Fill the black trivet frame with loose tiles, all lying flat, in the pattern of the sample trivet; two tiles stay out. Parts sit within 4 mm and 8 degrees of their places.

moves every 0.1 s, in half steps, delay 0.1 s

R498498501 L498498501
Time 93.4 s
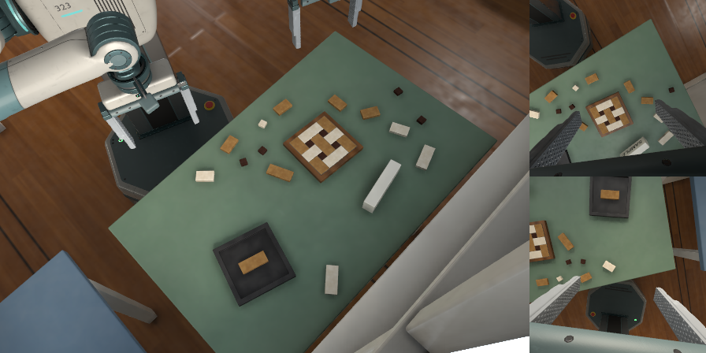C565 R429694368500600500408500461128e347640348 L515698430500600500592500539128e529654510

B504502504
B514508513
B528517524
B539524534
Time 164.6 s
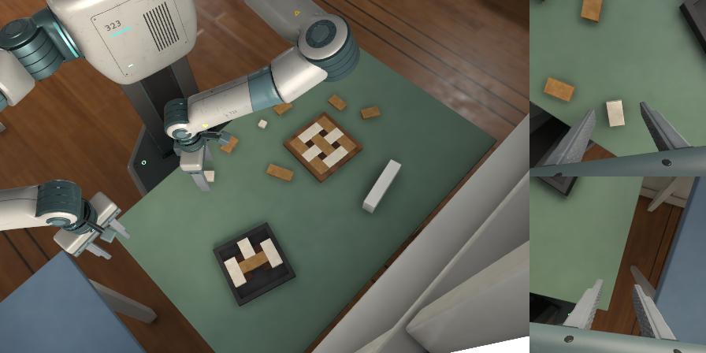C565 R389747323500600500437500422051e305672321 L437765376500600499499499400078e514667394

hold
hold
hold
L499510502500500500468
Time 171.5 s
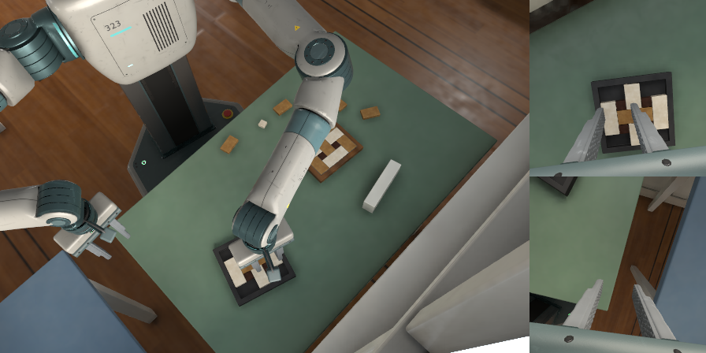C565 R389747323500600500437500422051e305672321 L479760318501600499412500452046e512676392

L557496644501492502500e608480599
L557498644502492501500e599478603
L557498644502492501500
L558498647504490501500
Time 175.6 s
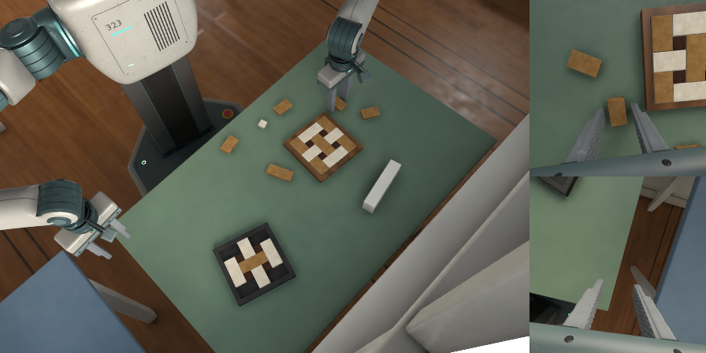C565 R389747323500600500437500422051e305672321 L527770432500600500426500432046e557679508

hold
hold
L499498502500500500477
hold
hold
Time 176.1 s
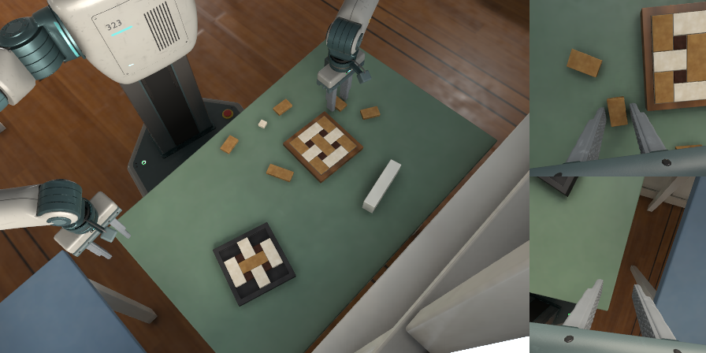C565 R389747323500600500437500422051e305672321 L527771432500600500426500432029e557679508

hold
L500490500
L498476499
L493458489500496500500
L481440471500488500500e508470467
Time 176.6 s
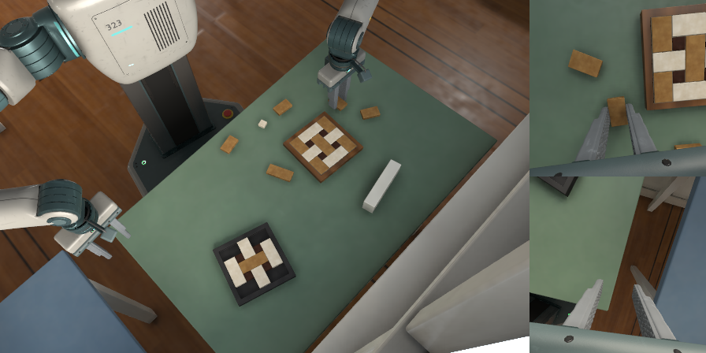C565 R389747323500600500437500422051e305672321 L527769432500600500427500432029e557679508

L467438444500478500500e514460425
L451448414500468500500
L438466394500460500500
L433482384500456500500
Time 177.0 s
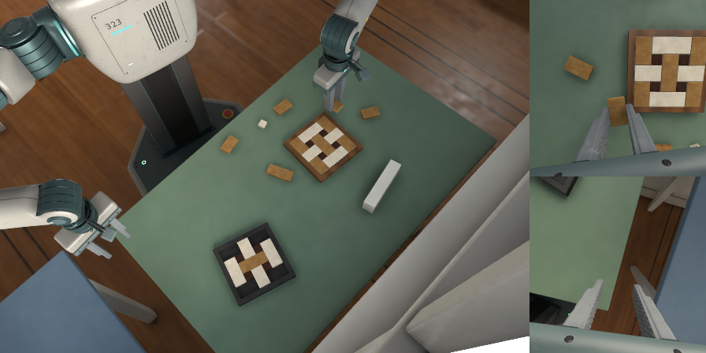C565 R389747323500600500437500422051e305672321 L522760422500600500436500423029e559674499

L429490381500454500500
L429496381498454499500e489482334
L430498379498454499500e480484337
L430498379498454501500e473488348
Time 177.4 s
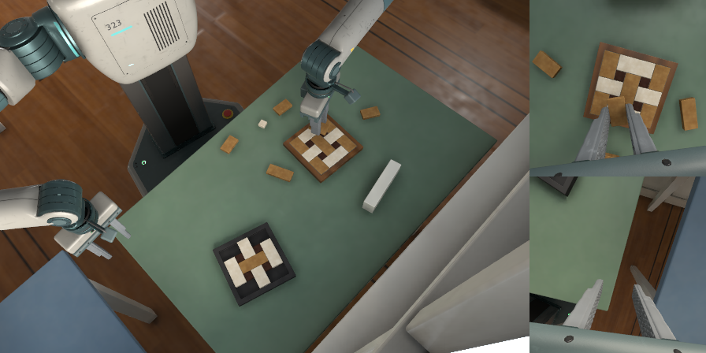C565 R389747323500600500437500422051e305672321 L511759403500600501457501410029e559670472

L428498378498454501500e462494349
L430498379498454501500
L429498381498454499500
L430496379498454499500
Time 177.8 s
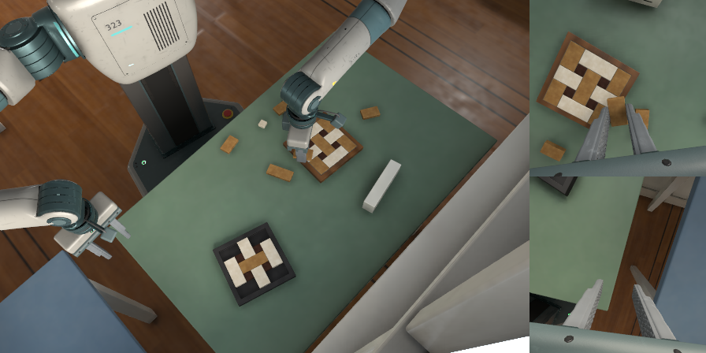C565 R389747323500600500437500422051e305672321 L500759383500600501482501402029e554668448

L430498379498456499500
L430498379498456501500e430504377
L432500379498454501500e426504384
L432498379498454499500
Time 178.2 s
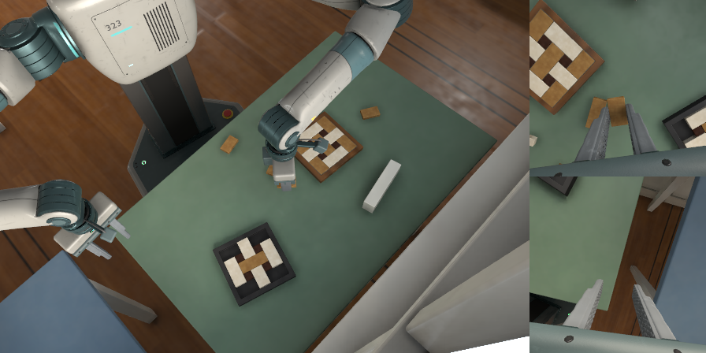C565 R389747323500600500437500422051e305672321 L488759363500600501507501400029e544669426

L431500381498454499500
L431502381498454499500
L437512391498458499500
L447524407498464501500e423526423
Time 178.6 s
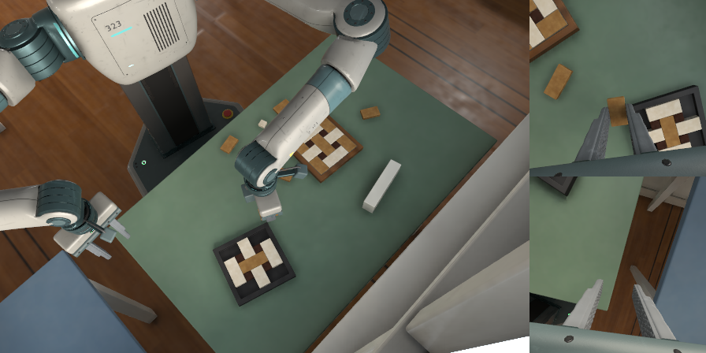C565 R389747323500600500437500422051e305672321 L477759343500600501533501406029e531670409

L463530435498474501500
L480530463
L493524488
hold
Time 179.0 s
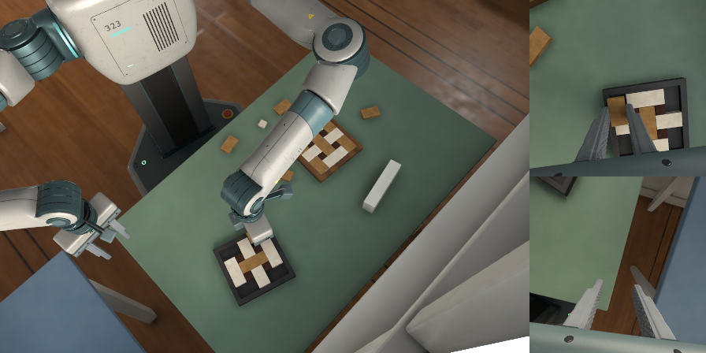C565 R389747323500600500437500422051e305672321 L471764333500600501546501411029e521673399

L501504502498500499500
hold
hold
hold
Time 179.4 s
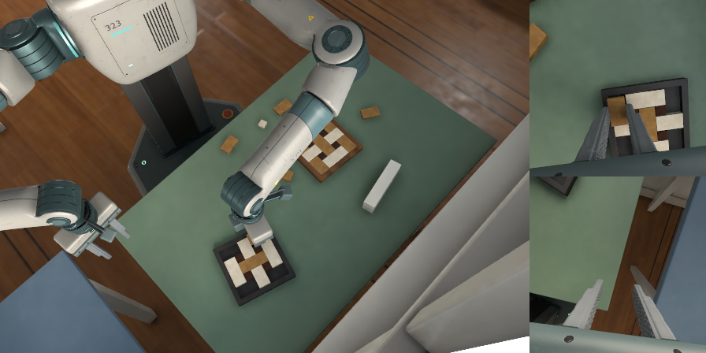C565 R389747323500600500437500422051e305672321 L471765333500600500546500411029e521675398

hold
L501498502
L503498503
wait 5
L501502502
L501504502
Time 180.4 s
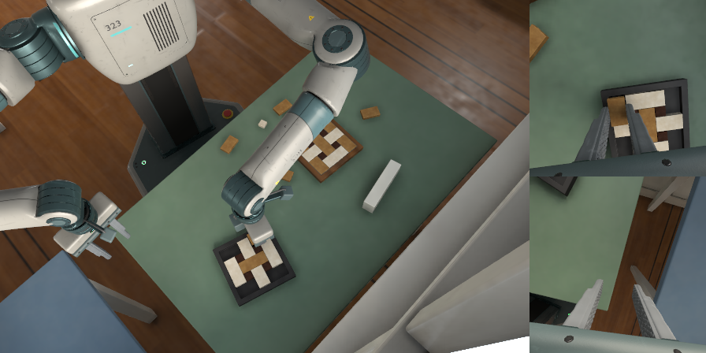C565 R389747323500600500437500422051e305672321 L471765333500600500546500411029e521675399

L501506502
L499506502
L498504499
L499504498
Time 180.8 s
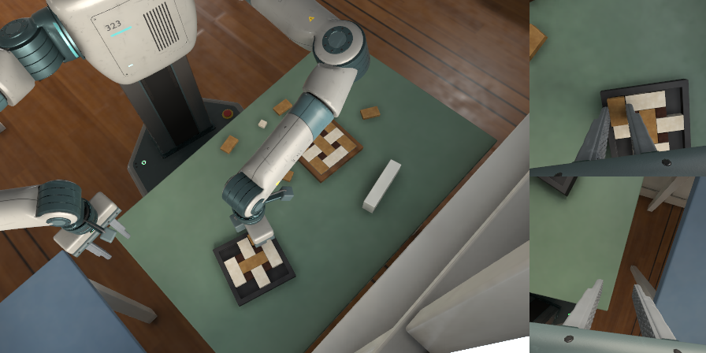C565 R389747323500600500437500422051e305672321 L472766333500600500546500411029e521675398

L500502500
L501502502
L501502502
hold
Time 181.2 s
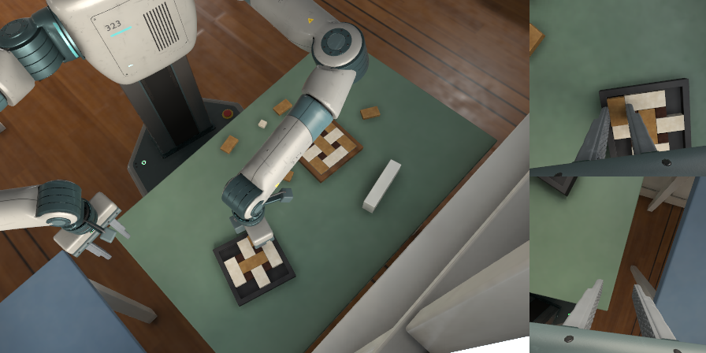C565 R389747323500600500437500422051e305672321 L471767332500600500546500411029e521676398

hold
hold
R501498502500500500514 L499498502500500500517
hold
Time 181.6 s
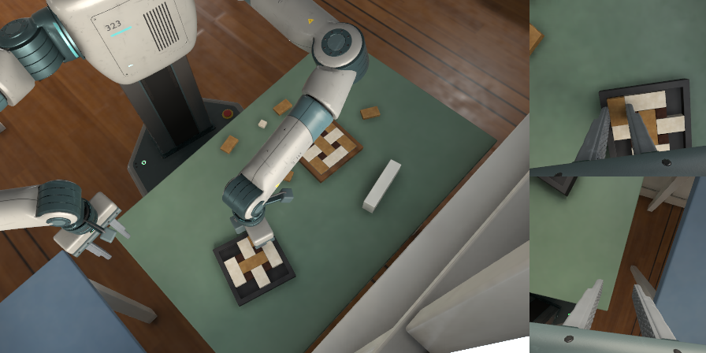C565 R389747323500600500437500422051e305672321 L471767332500600500546500411029e521676398

hold
hold
R502498507 L501496504
R513500520500498500500 L501484504
R530504540 L504470507
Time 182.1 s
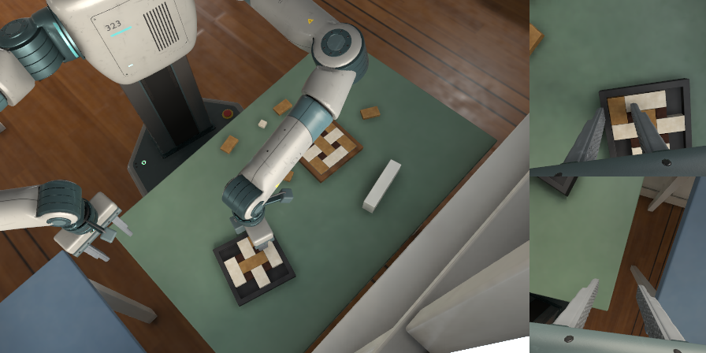C565 R389747323500600500437500422065e305672321 L471767332500600500546500411046e520676398

R551508567 L523458528500502500500
R567512589500496500500 L547458554500504500500
R580514603e615496459 L572466580500508500500e570468571
R584516609500496500500 L587474599500508500500
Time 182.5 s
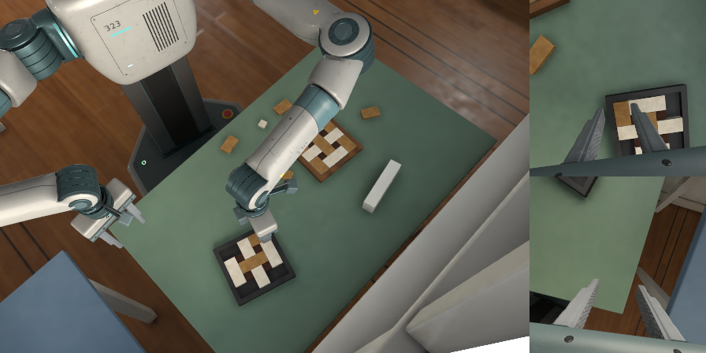C565 R397749333500600500439500421065e313672317 L475762337500600500545500411046e524673401

R584516611500496500500 L594484610500508500500
R582516610500496500500 L598490613500508500500
R582516610501496498500e656506482 L600494613502508501500
R582516610502494499500 L600494613502508501500e575494620
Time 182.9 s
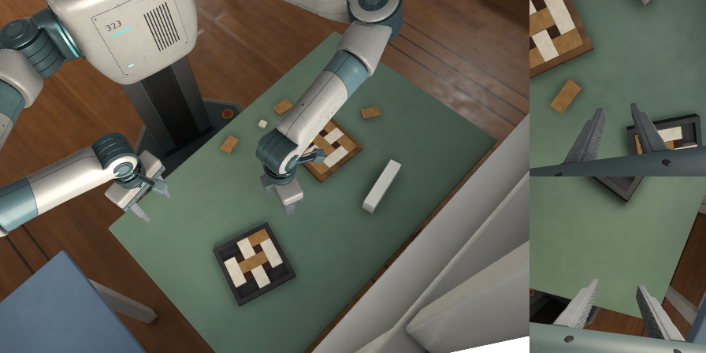C565 R411752351500600499440499420065e335672311 L491759353500600499541499409046e538669417

R582516610 L600494613502510501500e567492625
R584516611502494499500 L599494615502510501500
R584516611 L597494615502510501500
R582516610500496500500 L597494615502508499500
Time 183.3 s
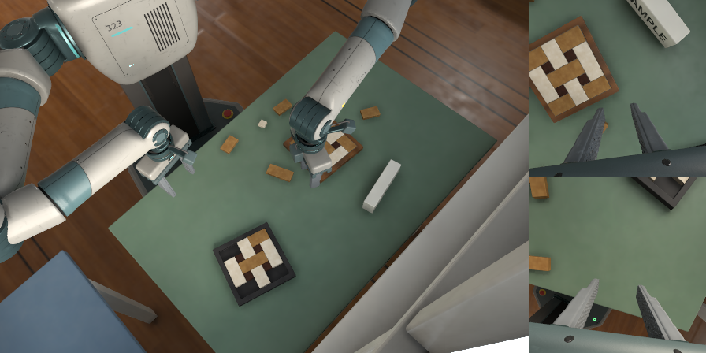C565 R424755368500600500443500418065e361673310 L507758371500600499536500407046e550668438

R582516610500496500500 L598494613501508498500e540504639
R582518610 L598494613501508498500e532504643
R580520610501496498500 L598494613500508500500e523506640
R579524605501496498500 L598494613502508501500
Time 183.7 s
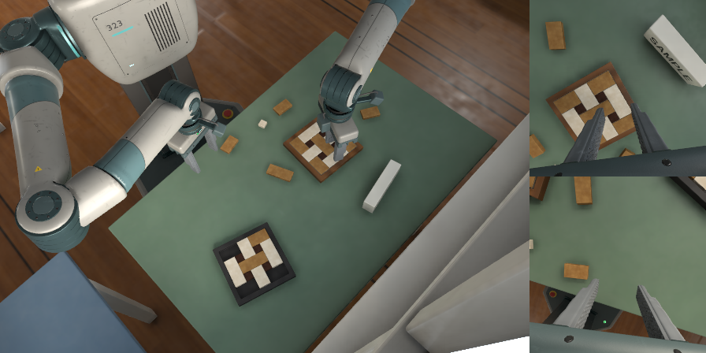C565 R438758386499600499444499417065e389676316 L523758389500600499531499405046e558669462

R569530592501496498500 L598494613502508499500
R553538574501496498500 L596494610501508498500
R530536547 L594494610501508498500
R514530523 L590494604501508498500
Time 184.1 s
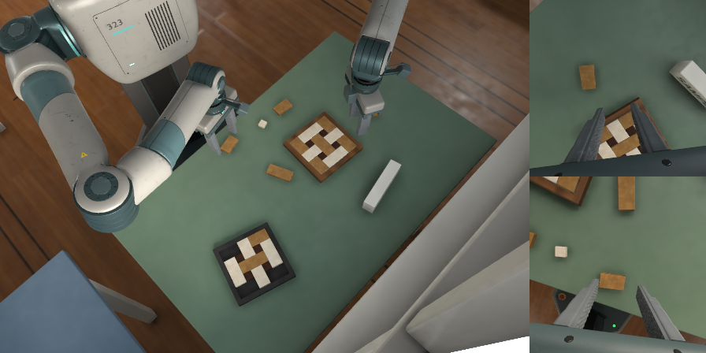C565 R449763400499600499446499416065e410681326 L540757408500600500527500404046e560671486

R502520507 L575494589501508498500
L559494568
L535496542
hold
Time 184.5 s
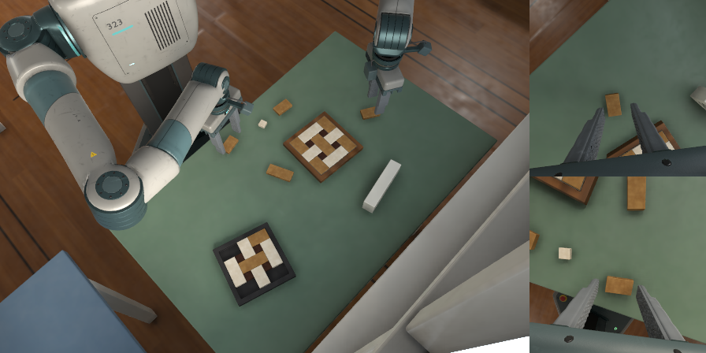C565 R450767402500600499446499416065e412685328 L552757421500600499523499403046e558674504

hold
hold
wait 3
L496496499
R496498499 L494496498e501490490
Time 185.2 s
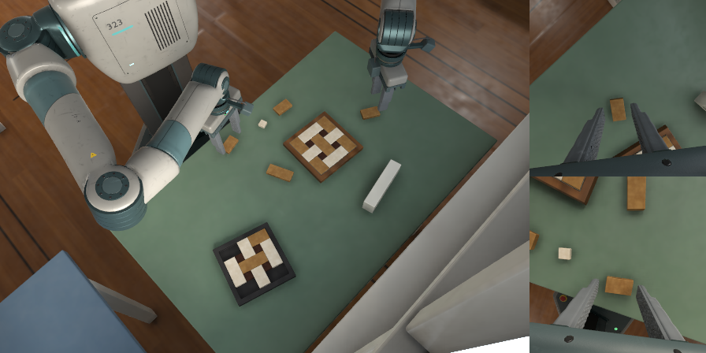C565 R450767401500600500446500416065e412685328 L553757423500600500523500403046e557675507

Le501492490
hold
hold
hold
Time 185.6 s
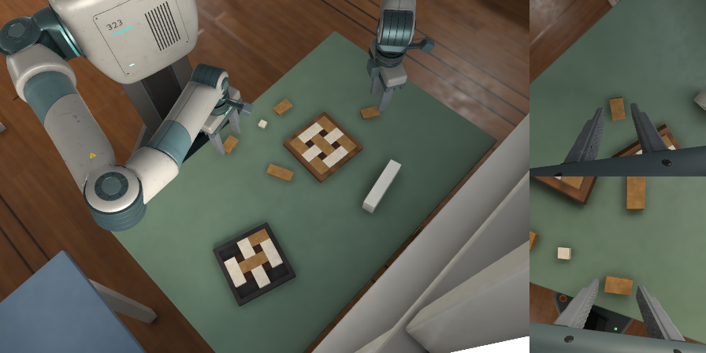C565 R450767401500600500446500416065e412685327 L553756423500600500523500403046e557674507

R498508501
R496518501
R496522501
R496520499
hold
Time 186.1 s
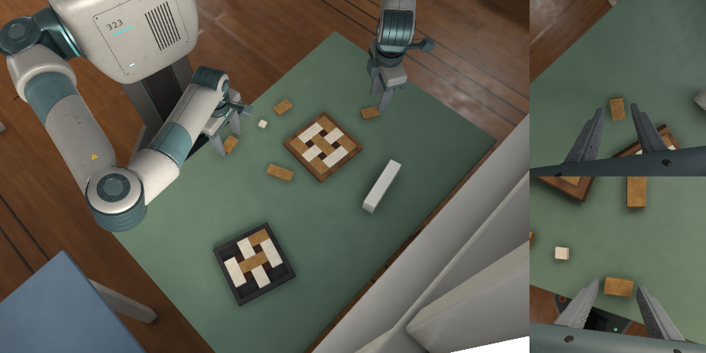C565 R450769401500600500446500416065e412687327 L553756423500600500523500403046e557674507

hold
hold
hold
R498500501500500500477
hold
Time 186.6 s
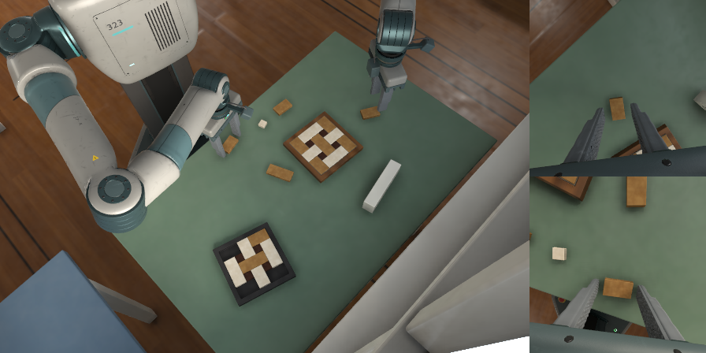C565 R450770401500600500446500416065e412688327 L553756423500600500523500403046e557674507

hold
hold
R498490501
R498476501
R500458487500502500500e487464488
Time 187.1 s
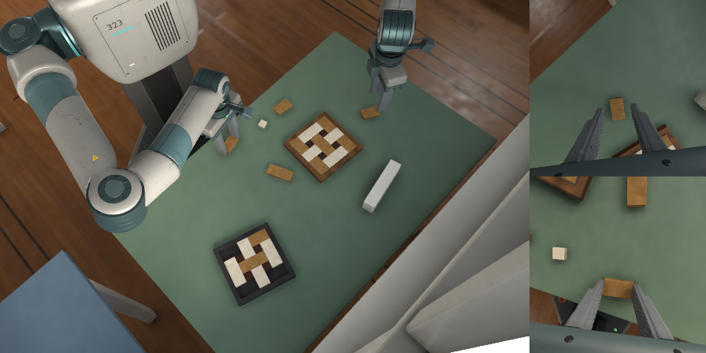C565 R450770401500600500446500416048e412688327 L553757423500600500523500403046e557674507

R500444465500506500500e471452479
R501444434500514500500e444452464
R502454404500520500500e420462453
R502470382500524500500e408472452
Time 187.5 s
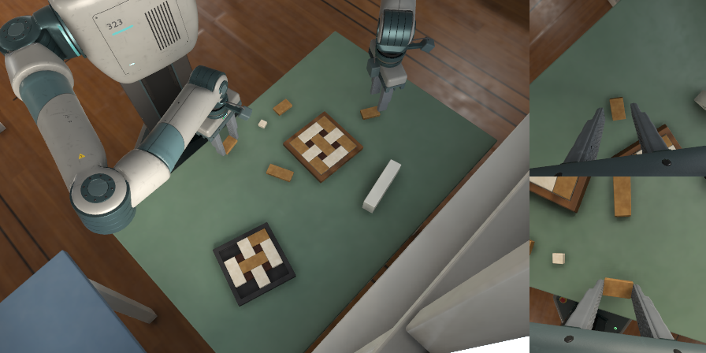C565 R450762395500600500443500418048e408681325 L553757423500600500523500403046e557674507

R504484370500524500500 Le501504496
R505492366500526500500
R503496365500526500500
R503496365498526499500
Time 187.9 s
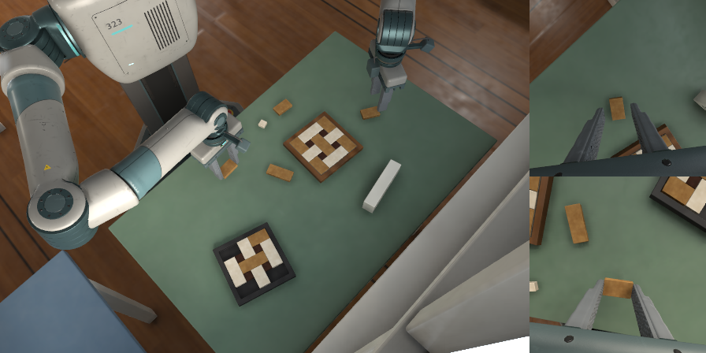C565 R451759374500600501432500427048e393678317 L553756423500600500523500403046e557674507

R503498365498526499500
R503498363498526499500
R503498363498526499500
R503500363498526499500
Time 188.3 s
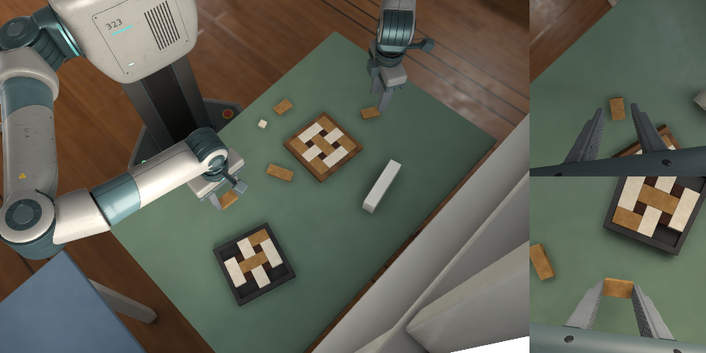C565 R452759350500600501421500439048e377678312 L553756423500600500523500403046e557674507

R503504365498526499500e457498491
R502510375498524499500 Le502498492
R503518392498522499500e478510496
R502522423498516499500
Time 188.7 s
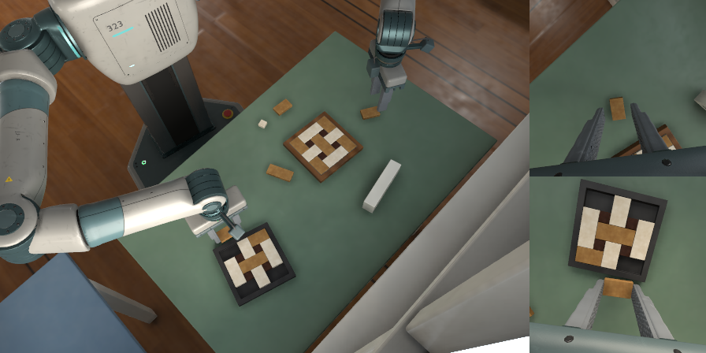C565 R453761331499600501414500449048e372678311 L553757423500600500523500403046e557675507

R499530456
R499524483
hold
hold
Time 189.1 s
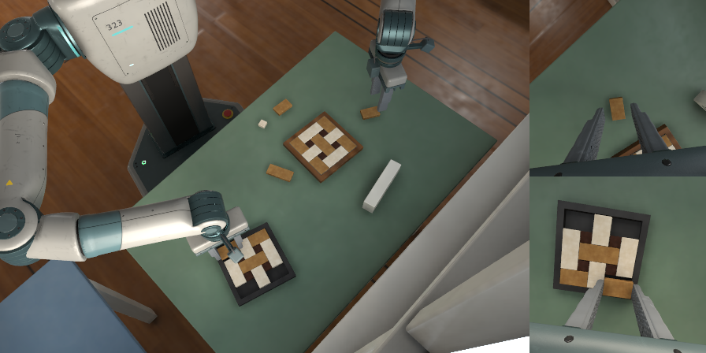C565 R453765323499600500411500454048e371681311 L553757423500600500523500403046e557674507

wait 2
R498500499
R498502499
R498504499
R498506501
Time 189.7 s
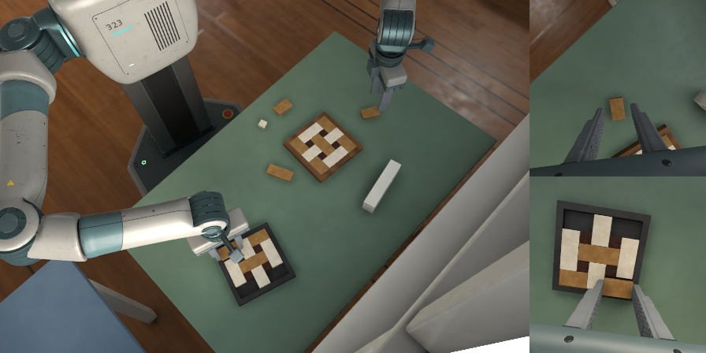C565 R453765323500600500411500454048e371681311 L553756423500600500523500403046e557674507

R498506499
R502504501
R502504499
hold
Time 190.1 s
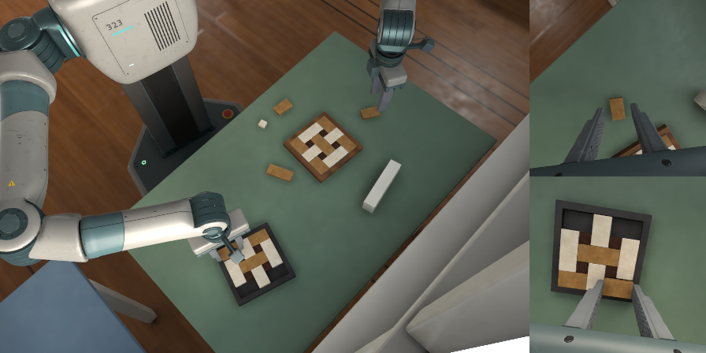C565 R454766323500600500411500454048e371682311 L553756423500600500523500403046e557674507

R498504499
hold
R498502501
hold
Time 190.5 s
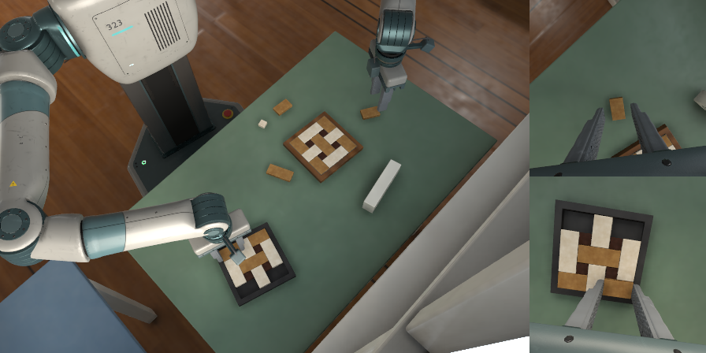C565 R454767323500600500411500454048e372682311 L553756423500600500523500403046e557674507

hold
hold
R498498499501500498517
hold
hold
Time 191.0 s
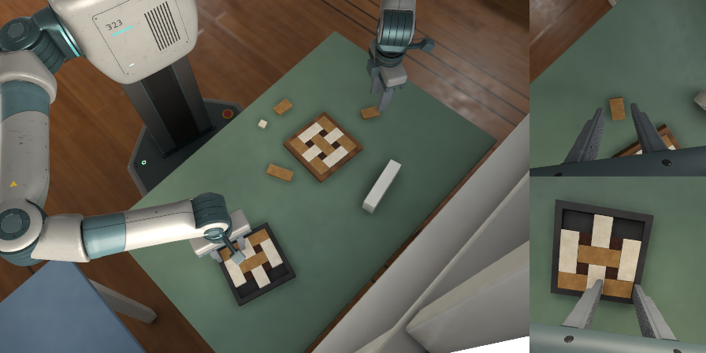C565 R454767323500600500411500454065e372682311 L553756423500600500523500403046e557674507

hold
R498496501
R498484501
R498470506
R507460533
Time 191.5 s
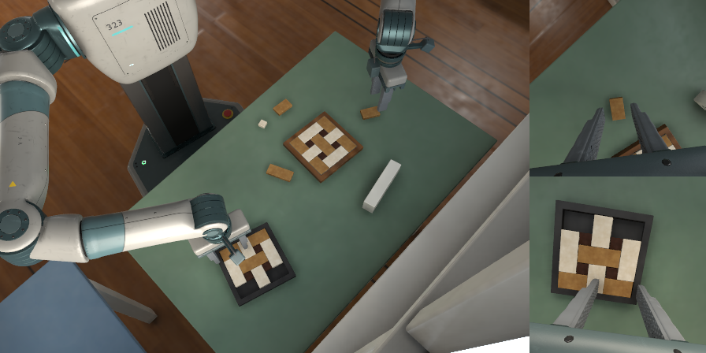C565 R454767323500600500411500454065e371682311 L553757423500600500523500403046e557674507

R517460568500496500500
R532470603500494500500
R539480627500492500500
R542490638500492500500
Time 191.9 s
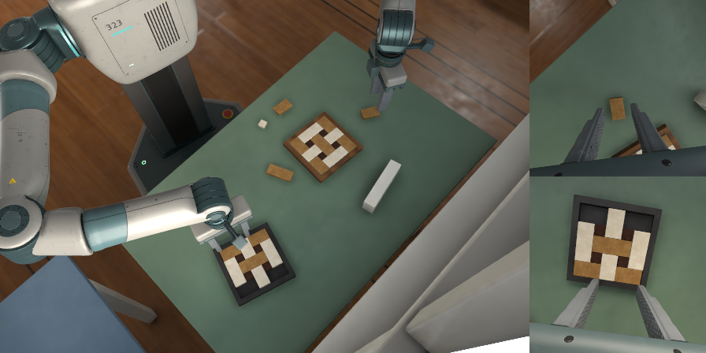C565 R457761331500600500412500453065e375679311 L553756423500600500523500403046e557674507

R540494644500492500500e597494531
R540498644500492500500 Le502496494
R540498644500492500500
R542496644502492501500
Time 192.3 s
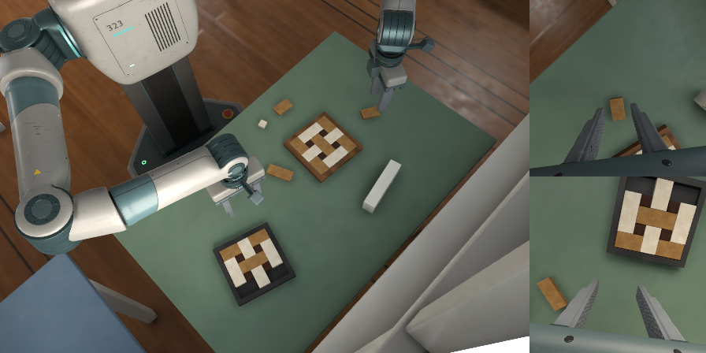C565 R464760354500600499414500449065e389678316 L553757423500600500523500403046e557675507

R542500646502492501500
R542500646502492501500
R542498644501492498500
R542498644501492498500
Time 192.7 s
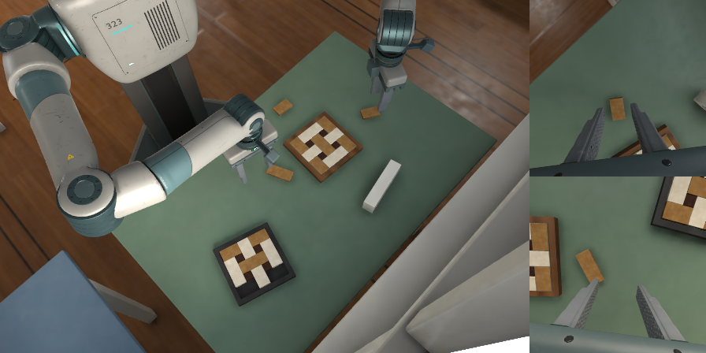C565 R471760377499600500416499445065e407678324 L553757423500600500523500403046e557674507

R542498644501492498500
R542498644502492501500
R542498644502492501500
R542502646501492498500
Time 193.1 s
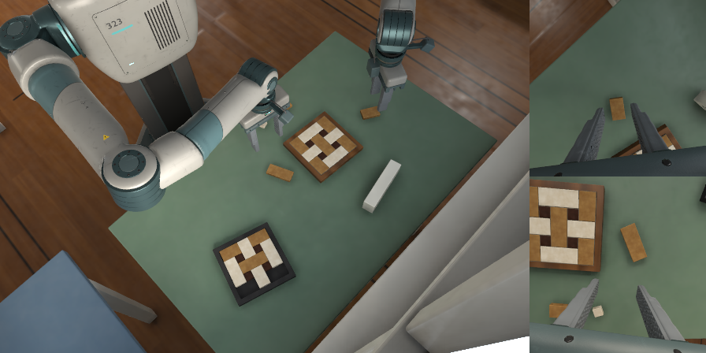C565 R479760400500600499419499442065e424679337 L553756423500600500523500403046e557674507

R541506642501492498500
R536518624
R526526600501494498500
R516532563
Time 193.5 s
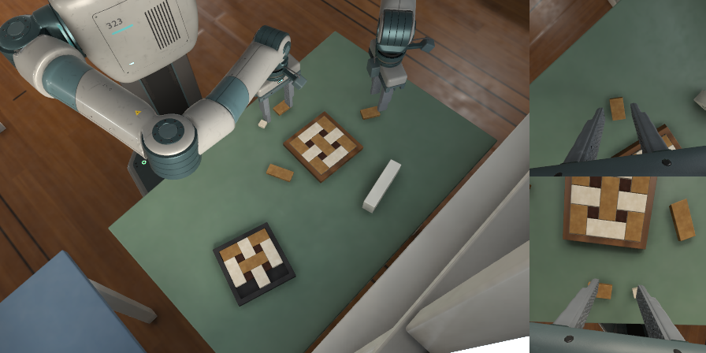C565 R486761423499600499421499438065e439681353 L553756423500600500523500403046e557674507

R507528531
R501518511
hold
R498502501
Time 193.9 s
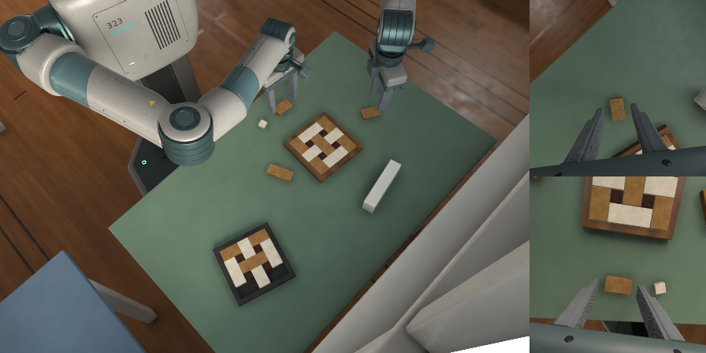C565 R488766430500600500422500437065e443685360 L553756423500600500523500403046e557674506

hold
hold
hold
R496508499
R496516499
